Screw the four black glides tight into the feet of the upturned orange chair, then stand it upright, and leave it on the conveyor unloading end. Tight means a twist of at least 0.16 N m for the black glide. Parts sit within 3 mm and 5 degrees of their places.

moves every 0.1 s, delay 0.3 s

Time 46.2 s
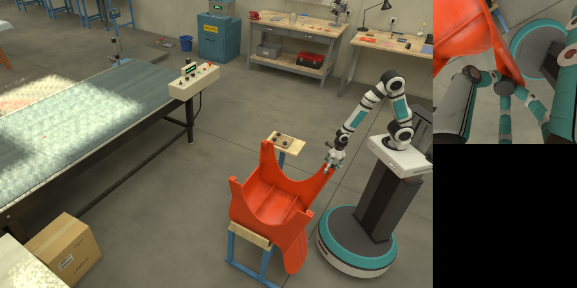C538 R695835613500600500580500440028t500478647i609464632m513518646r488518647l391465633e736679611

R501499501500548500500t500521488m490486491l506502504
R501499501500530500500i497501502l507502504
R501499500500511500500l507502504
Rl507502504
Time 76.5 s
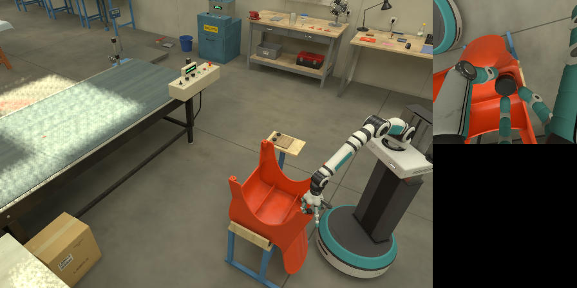C538 R632834519500600500400500506042t500471646i612464630m517524646r483523647l388464630e708721566

R500498502500448500500
R501499502500448500500
R501499501500448500500
R501499501500448500500
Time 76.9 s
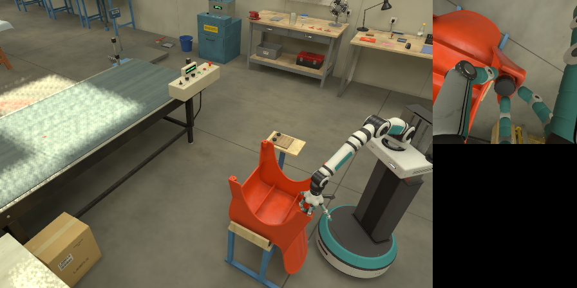C538 R632834519500600500425500434042t500471646i612464629m517524646r483523647l387463629e708721566

R501499501500448500500
R501499501500448500500
R501499501500448500500
R501499501500448500500
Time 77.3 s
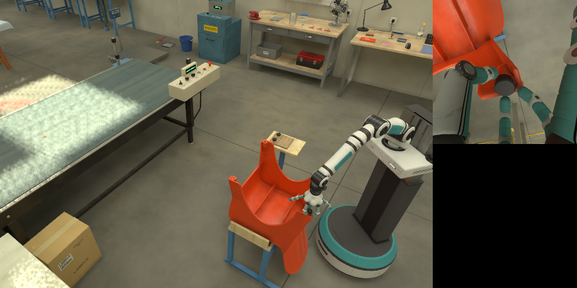C538 R632834519500600500483500401042t500471646i612464629m517524646r483523647l387463629e708721566

R501499502500448500500
R501500502500448500500
R501500502500448500500
R501499501500448500500
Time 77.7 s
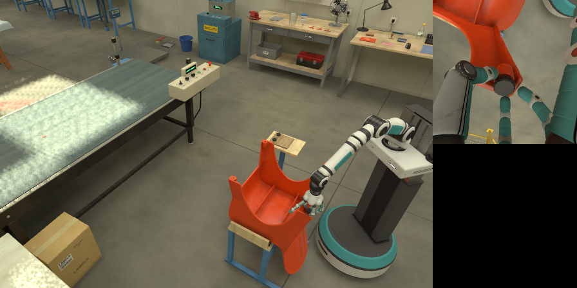C538 R632834519500600500565500424042t500471646i612464629m517524646r483523647l387463629e708721566

R501499501500448500500
R501499501499448500500
R501499501499461500500
R500498502500482500500
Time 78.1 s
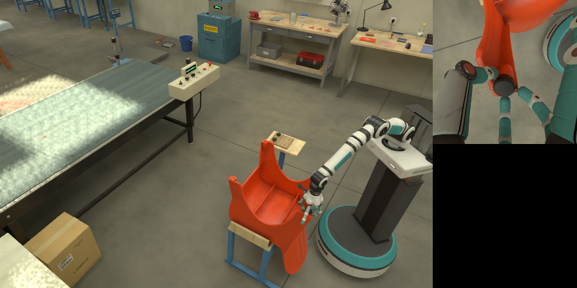C538 R632834519500600500600500492042t500471646i612464629m517524646r483523647l387463629e708722566

hold
R501499501
Rr500499500
Rt500503500m498497500r502496500
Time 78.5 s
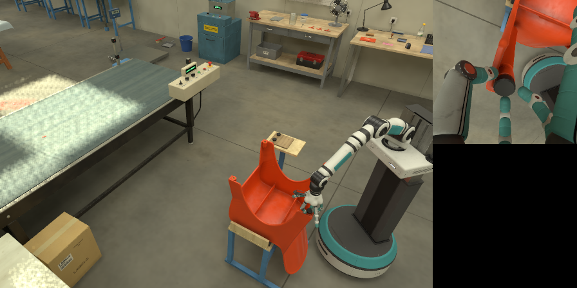C538 R632834519501600500593499536042t500471646i612464629m517524646r483523647l387463629e708722566

Rt500504500m497496500r503496500
R501499501500501500500t500504500r503496500
Rt500504500m497496500r503496500
R501499501500502500500t500504500m497496500r503495500
R501498501499503500500t500499500m497496500r503495500
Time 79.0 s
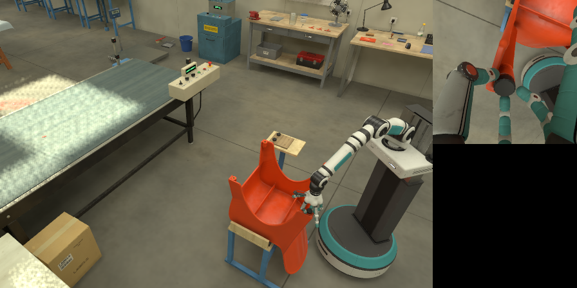C538 R632834519501600500594499535034t500474646i612464629m515521646r486520647l387463629e708722566

R501499502499507500500t500501499m499499499r501498498
R500499502500514501500t500507497i498501502m497496497r503495496l503501502
R500499501500527501500t500513494i495501504m494493495r506492494l506502505
R501498501500541500500t500514494i494502505m493492495r507489494l506502505
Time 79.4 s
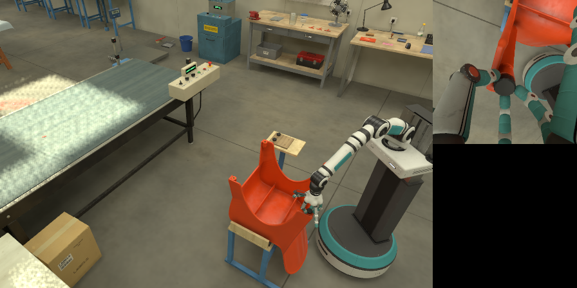C538 R632834519501600500595499530030t500474647i612464629m514518647r487518648l387463629e708722566

R501498501500549500500i494502505l506502505
R501498501500552500500t500512494i494502505l506502505
R501498501500552500500i494502505l506502504
R501498502500552500500i494502504l506502504
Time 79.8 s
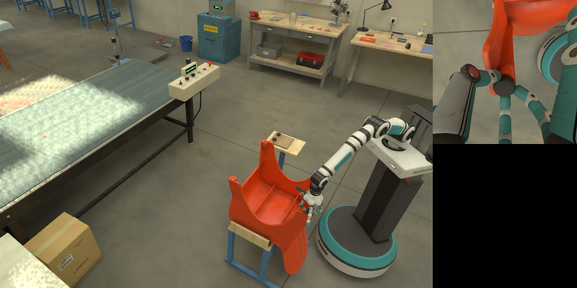C538 R632834519500600500599500485028t500477646i608465633m513517646r488518647l393465634e708722566

R501498502500552500500i494502504l506502504
R501498502500553500500i493502504r506488494l507502504
R501498502500553500500i493502504l507502504
R501498502500552500500i493502504l506502504
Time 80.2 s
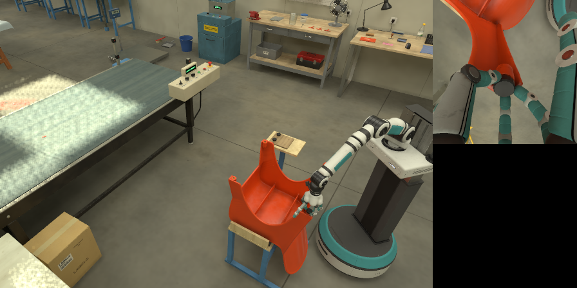C538 R632834518500600500552500415028t500477646i600468639m513518646r487518647l401468639e708721566

R501498502500552500500i494502503l505502503
R501498502500552500500
R501498502500552500500
R502498502500552500500
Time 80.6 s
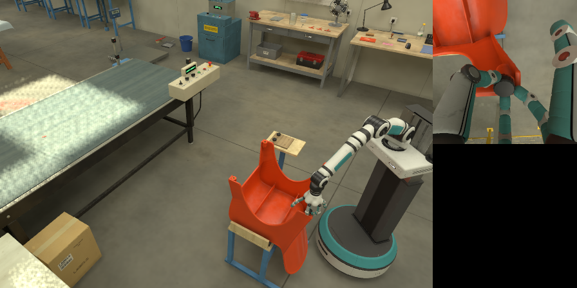C538 R632834518500600500476500403028t500477646i592470644m513518646r487518647l408470644e708721566

R502498502500552500500
R502498502500552500500
R502499502500552500500
R502499502500552500500
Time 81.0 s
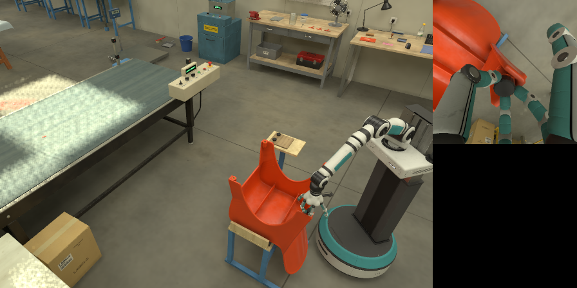C538 R631835518499600500415500447029t500478646i590471645m513518646r487518647l410471645e708721566

R502498502500552500500
R502498502500553500500
R502499501500553500500
R502499501499552500500
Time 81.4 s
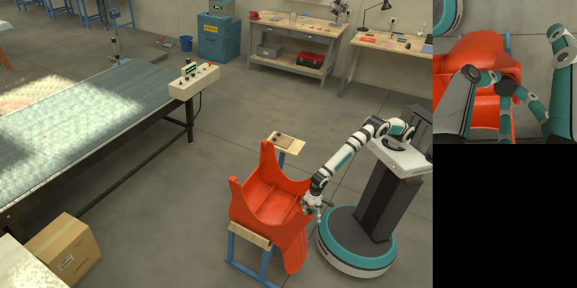C538 R631835519499600501403499522029t500478646i590471645m513518646r488518647l410471645e708722565

R502498501499552500500
R502498501500552500500
R502499501500552500500i499500501m492492495l501500501
R502499501500552500500
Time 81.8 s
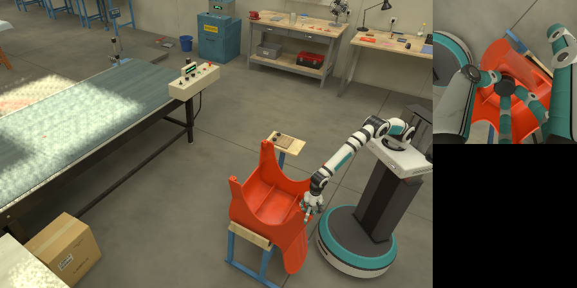C538 R631835519500600500447500585028t500477646i590471645m513518646r488518647l410471645e708722566

R502498501500552500500
R502498501500552500500
R501499501499552500500
R501499501499546500500
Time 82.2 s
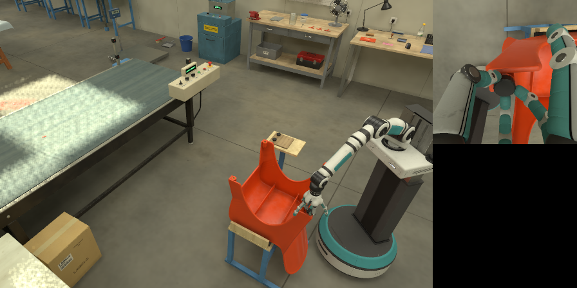C538 R632835519500600501522499598028t500477646i589471645m513518646r488518647l410471645e708722565

R501498501500526500500
R501498501500508500500
R501498501500501500500
hold
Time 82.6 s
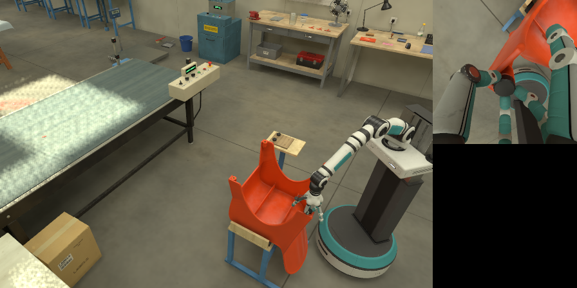C538 R632835519500600500574500567028t500477646i589471645m513518646r487518647l410471645e708722566

hold
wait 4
R501498501500499500500t500507497m495495497r504492496
R501497501500497500500t500502499m499499499r501498499
R501497501500490500500t500499500m500501500r500501500
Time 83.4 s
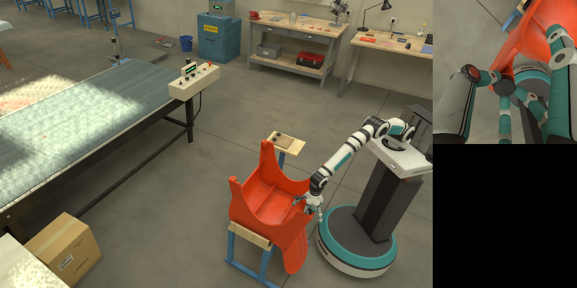C538 R632835519501600500574499567028t500477646i589471645m513518646r487518647l410471645e708722566

R501497501500482500500m501501500r500501500
R501497501500467500500r500501500
R501498501499454500500t500499500m501500500
R501498501499449500500t500496500m502503500r498503500
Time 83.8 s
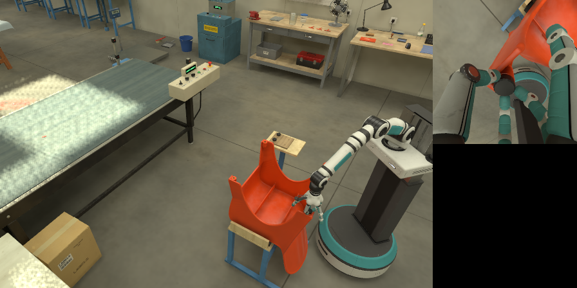C538 R632834519501600501564499577032t500475647i589471645m513519647r486519647l410471645e708722565

R501498501500448500500m503503499
R501498501500448500500t500498500
R501499502500448500500i511497494m502502500r498503500l489497494
R501499502500448500500i516495490l484495490
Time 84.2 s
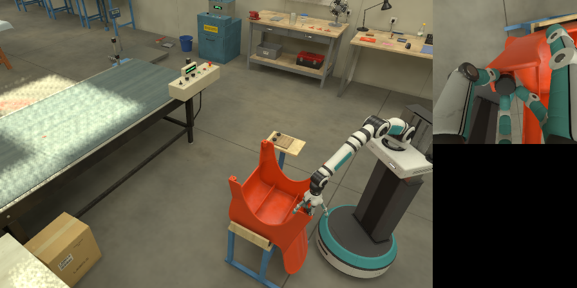C538 R632834518500600501497499600037t500472646i589471645m515522646r485521647l410471645e708722565

R501499501500448500500i516495489l484495489
R501499501499448500500t500499500i512496491l487495490
R501499502499448500500i509497493l491497493
R500499502500448500500i506498495
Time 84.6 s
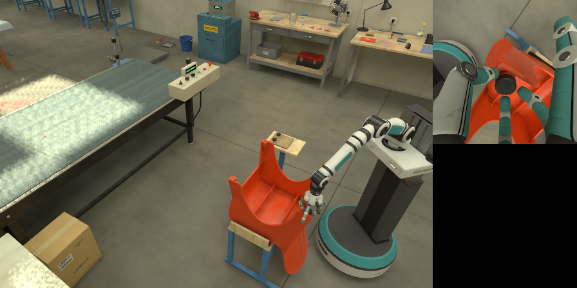C538 R632834519500600501427499569041t500472647i603467637m517523646r483524647l397467637e708721565

R500499501500448500500i504499497r500500499l498499498
R501499501500447500500l498499498
R501498501500447500500
R501498501500448500500
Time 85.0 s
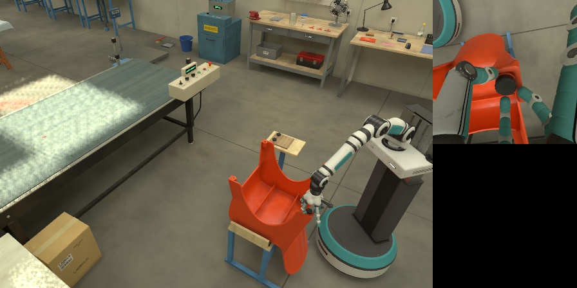C538 R632834519500600500400500498042t500471647i612464630m517523646r483524647l389464631e708721566

R501499501500448500500
R501499501500448500500
R501499501500448500500
R501499502500448500500
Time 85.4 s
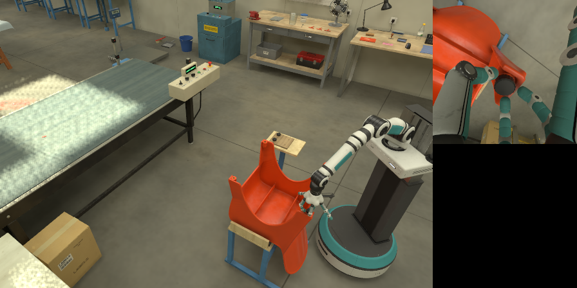C538 R632834519500600500431500427042t500471647i613464629m517523646r483524646l387463629e708721566

R501499502500448500500
R501499501500448500500
R501499501500448500500
R501499501500448500500
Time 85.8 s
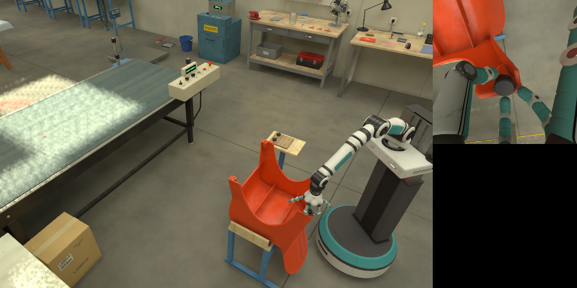C538 R632834519500600500502500400042t500471647i613464629m517523646r483524646l387463629e708721566

R500499501500448500500
R501500501500448500500
R501500502499448500500
R501499502499448500500
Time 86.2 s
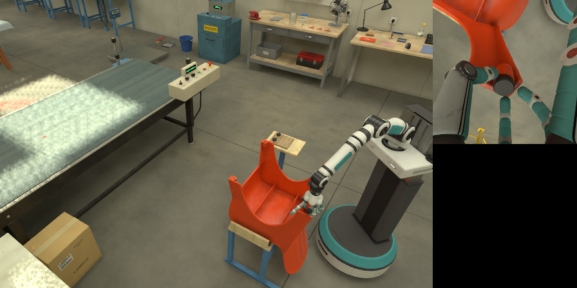C538 R632834518500600500572500430042t500471647i613464629m517523646r483524646l387463629e708722566

R501499502500448500500
R501499501500448500500
R501499501500461500500
R501499501500482500500
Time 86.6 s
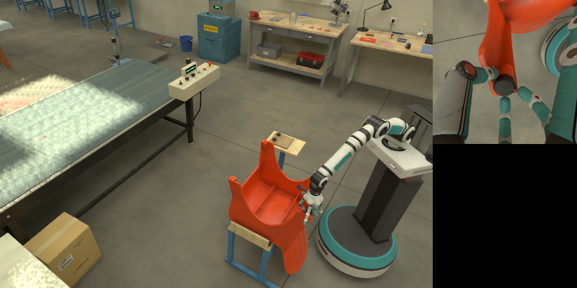C538 R632834519501600500600499501042t500471647i613464629m517523646r483524646l387463629e708722566

hold
hold
R500498501t500502500m499499500r500499500
Rt500505500m498497500r502496500
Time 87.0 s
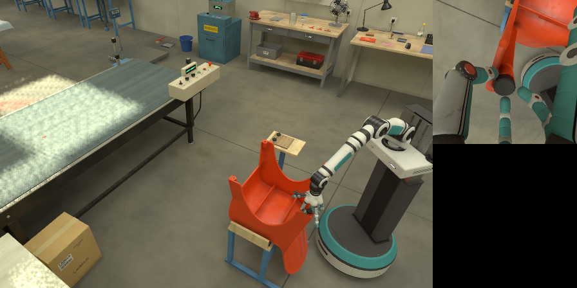C538 R632834519501600501593499536042t500471647i613464629m517523646r483524646l387463629e708722565

R500499502499501501500
R501499502499502501500t500505500m497497500r502496500
R501498502500502500500t500505500m497497500r503496500
R501499501500504500500t500500499m498497500
R501499501500510500500t500499499m498496500r501499500
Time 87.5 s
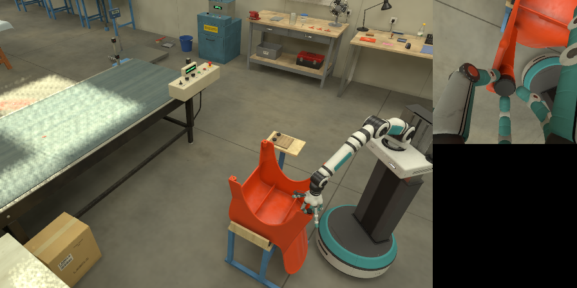C538 R632834519500600500594500534034t500475647i613464629m515521646r485520646l387463629e708721566

R501499501500518500500t500504498m499498499r501498499
R501499501500533500500t500511496i498501502m496496497r503495497l502501502
R501499501500546500500t500515494i494502505m493493495r506491495l506502505
R501499501500551500500t500514494i494502505m492492495r506490495l507502506
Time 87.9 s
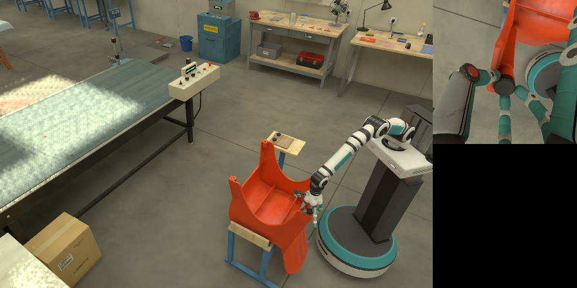C538 R632834519500600500597500524031t500475646i613464629m514518647r486519647l387463629e708722566

R501499501500552500500i494502505l506502505
R502499501500552500500i494502505m493491495l506502505
R502499501500552500500i494502505l506502505
R501499501500552500500i494502504l506502504
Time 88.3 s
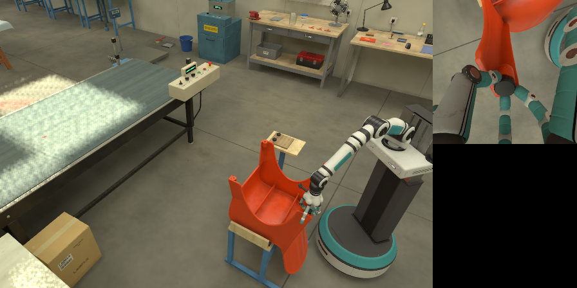C538 R631834519500600500587500450029t500478646i607466634m513518646r487518646l394465635e708722566

R501499501500552500500i494502504l505502503
R501499501500552500500
R501499501499552500500i494501503l505502503
R501499501499552500500l506502503
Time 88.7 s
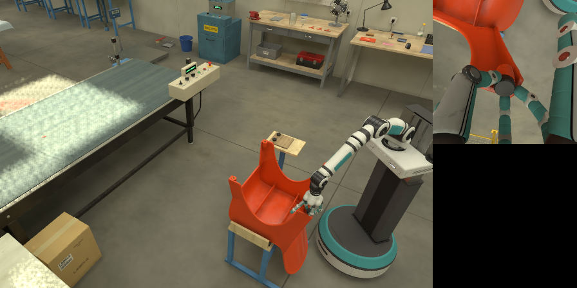C538 R632834519500600500536500407029t500478646i600468639m513518646r487518646l400467640e708722566

R501499501500552500500i496501502l506502503
R501499501500552500500i496502502r506490494l504501502
R501499501500552500500i496502502l504501502
R501499502500553500500
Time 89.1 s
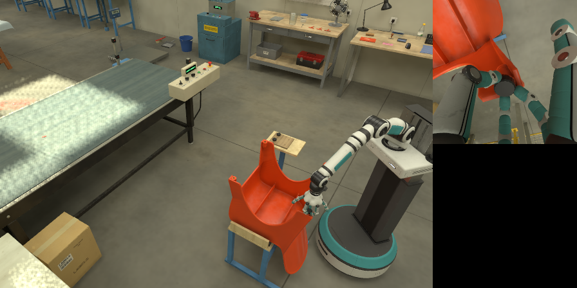C538 R632835519500600500451500413029t500478646i594469643m513518646r487518646l407470643e708722566

R501499502500553500500
R501499502500552500500
R501499502500552500500
R501499501500552501500
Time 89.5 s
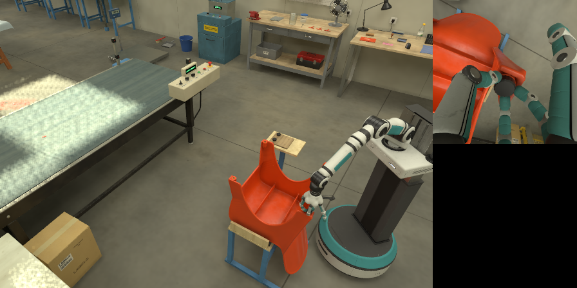C538 R632835519500600500404500473029t500478646i590471645m513518646r487519646l410471645e708722565

R501499501500552501500
R501499502500552500500
R501499502500552500500
R501499502500552500500
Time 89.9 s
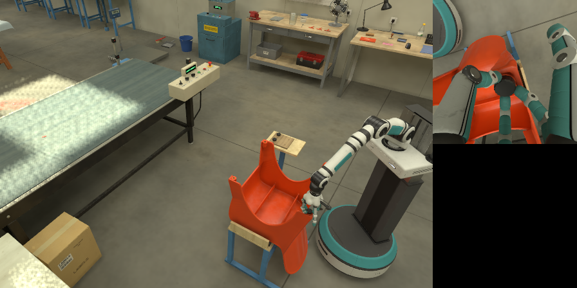C538 R632835518500600501412499548029t500478646i590471645m513518646r487519646l411471645e708722565

R501499502500552501500t500512494i499500500m492491494
R501499502500552501500
R501499502500552500500
R501499502500553500500
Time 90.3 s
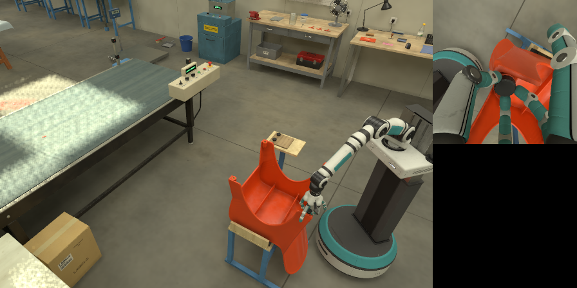C538 R632835518500600501471500596029t500478646i590471645m513518646r487518646l411471645e708722565

R502499502500553500500
R502499501500552500500
R502499501500538500500
R502499501500518500500
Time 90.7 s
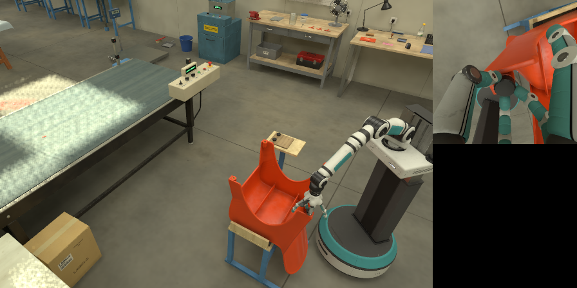C538 R632835519500600500547500588028t500478646i589471645m513518646r487518646l411471645e708722566

hold
hold
Rm492492494r505491495
R501499501500498500500t500506498m496496498r502496498
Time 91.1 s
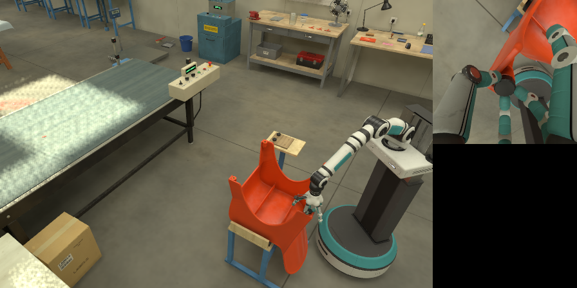C538 R632835519500600500575500566028t500478646i589471645m513518646r487518646l411471645e708722566

R501499501500496500500t500499500m500500501r500500501
R502498501500489500500m501500500r500501500
R501498501500481500500m501500500
R501498501500467500500t500500499m501501499r500501499
R501498502500455500500t500499499i502499499r499502499l498500499
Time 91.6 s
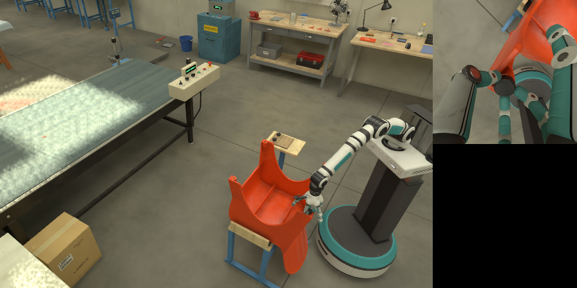C538 R632835519500600500572500569031t500476647i589471645m513519647r486519647l411471645e708722566

R501498502500449500500t500495500m503503500r497504500
R500498501500448500500t500495500m502503500r498503500
R500498501500447500500t500497500i504499498l496498498
R501498501500447500500i513496493r499501501l488496493
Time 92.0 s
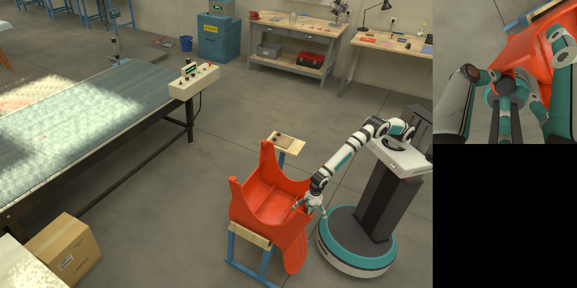C538 R632834519500600500526500597034t500475646i590471644m515520646r486520646l410471645e708722566

R501498501500448500500i516495490m501501500l487495492
R501499501500448500500i515495490l487496491
R501499502500448500500i510497492l489496491
R501499502500448500500i506498495l492497493
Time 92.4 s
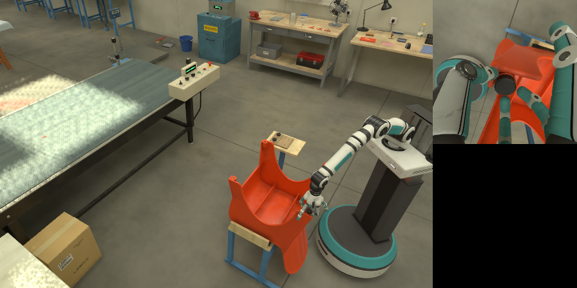C538 R632834519500600501450499587041t500471646i598468640m516523646r484523646l402468641e708721565

R500498501500448500500i503499497
R500499501500448499500l497499497
R501499501500448499500
R501499501500448500500i503499497l499500499
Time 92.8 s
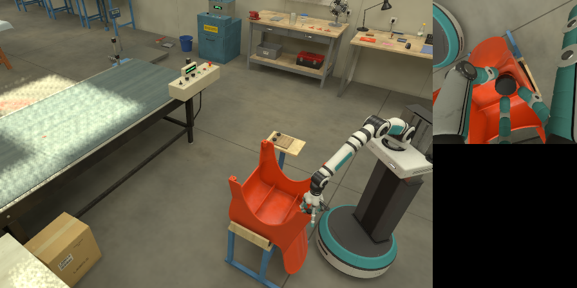C538 R632834519499600500407499536042t500471646i610464632m517523646r483523647l390464632e708721566

R501498501500448500500
R501499502500448500500
R501499502499448500500
R501499501500448500500
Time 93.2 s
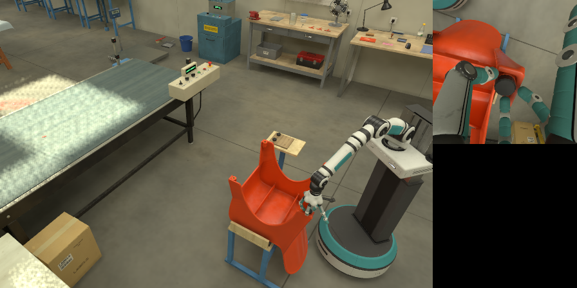C538 R632834519500600500413500451042t500471646i611464631m517524646r483523647l388463629e708722566

R501498501500448500500
R501499501500447500500
R500499501500448500500
R501500501500448500500
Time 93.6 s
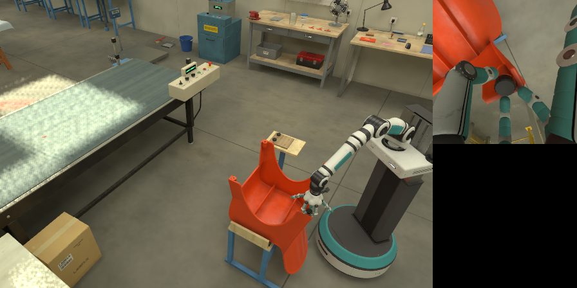C538 R632834519500600500473500404042t500471646i612464630m517524646r483523647l388463629e708721566

R501500501500448500500
R501499502500448500500
R501499502500448500500
R501499501499448500500
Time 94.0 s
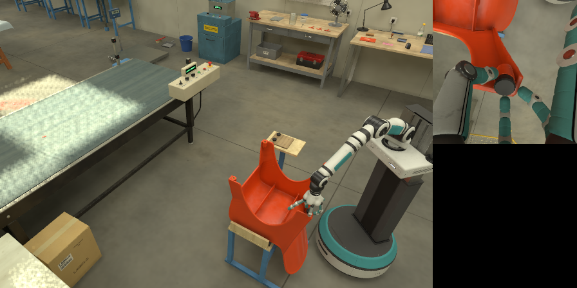C538 R632834518500600500540500408042t500471646i612464630m517524646r483523647l388463629e708722566

R501500501499448500500
R501499502500448500500
R501499502500448500500
R501499501500461500500
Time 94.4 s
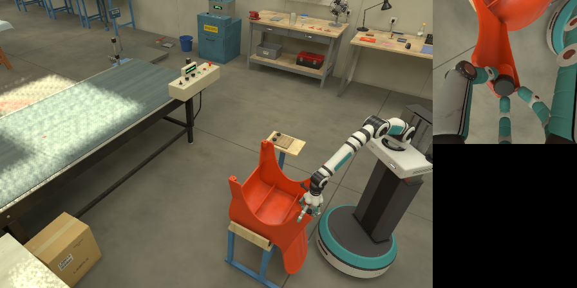C538 R632835518500600500596499472042t500471646i612464630m517524646r483523647l388463629e708722566

R501499501500482500500
hold
hold
Rt500502500i501500499m499499500r502498500
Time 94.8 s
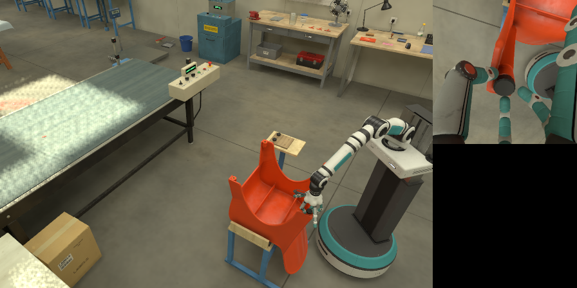C538 R632835519501600500594499535042t500471646i612464630m517524646r483523647l388463629e708722565

Rt500504500m497496500r503495500
R500499501500501500500t500504500
R501499501500502500500t500504500m497496500r503495499
R501499502500502500500t500504500m497496500r504495499
R501499501499504501500t500500501m497496500
